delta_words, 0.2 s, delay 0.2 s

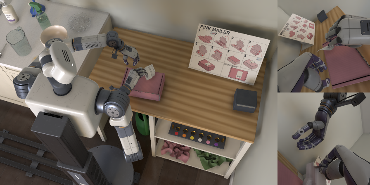R -72 1427 1021, 70 43 56, 11 -85 52, 0, tips 15 39 124, 20 48 125, 4 50 124, -13 45 121, -27 49 109. L -147 1438 1101, -10 100 1, -99 -10 4, 25, tips 15 -27 124, 21 -67 125, 4 -67 126, -13 -68 121, -28 -70 109. Base. Camera 2399, -6 85 52, 100 7 0

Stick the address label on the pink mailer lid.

R left 8 down 24 near 19 tipaway 0 open 1t502508498i500499499m501497498r500500499l500500500 L right 1 open 1t500500499i500500500m500500500r500500500l500500500 B500500500
